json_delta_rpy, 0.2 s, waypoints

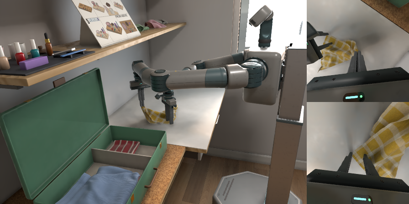R 568 162 16, 0 0 -100, 81 -59 0, 43. L 732 233 136, -1 0 -100, 68 73 0, 2. Base. Camera -114 1412 738, 50 -78 -38, -85 -52 -7

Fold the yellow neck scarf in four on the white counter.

{"right": {"position": {"x": -0.1, "y": 0.1, "z": -3.7}}, "left": {"position": {"x": 0.0, "y": -0.3, "z": 0.3}, "rotation": {"roll": 0.0, "pitch": 0.0, "yaw": 0.1}, "grip": 0.00}, "base": {"forward": 0.0, "left": 0.1, "turn_left": 0.0}}
